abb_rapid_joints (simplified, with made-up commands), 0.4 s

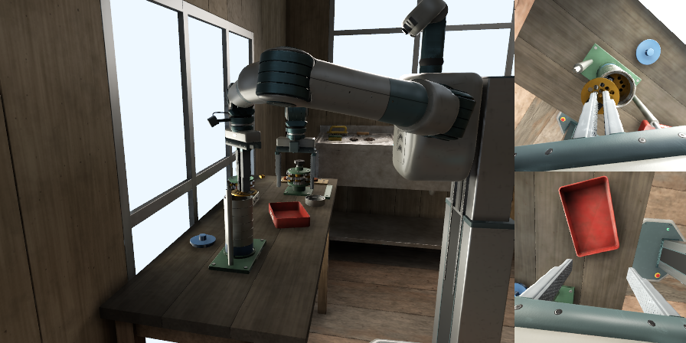R joints 107 28 -113 129 -88 69 12, 450 -99 969, 1 0 -100, -100 8 -1, 106. L joints 105 36 -104 107 -80 82 -71, 579 168 1029, -1 0 -100, 65 -76 -1, 11. Torso joints 731. Base. Camera 354 1205 1323, 17 -96 -23, -98 -17 -1
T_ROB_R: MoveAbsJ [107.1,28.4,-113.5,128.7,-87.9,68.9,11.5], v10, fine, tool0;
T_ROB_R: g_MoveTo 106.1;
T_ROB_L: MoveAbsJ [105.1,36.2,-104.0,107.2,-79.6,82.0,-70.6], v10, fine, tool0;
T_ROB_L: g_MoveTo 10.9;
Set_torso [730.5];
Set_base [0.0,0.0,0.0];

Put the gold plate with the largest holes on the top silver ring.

T_ROB_R: MoveAbsJ [106.4,44.5,-120.8,136.6,-96.3,68.5,4.8], v300, fine, tool0;
T_ROB_L: MoveAbsJ [103.3,32.2,-104.2,102.4,-80.7,80.7,-71.2], v100, fine, tool0;
T_ROB_L: g_MoveTo 0.0;
Set_base [-0.1,-0.1,0.0];
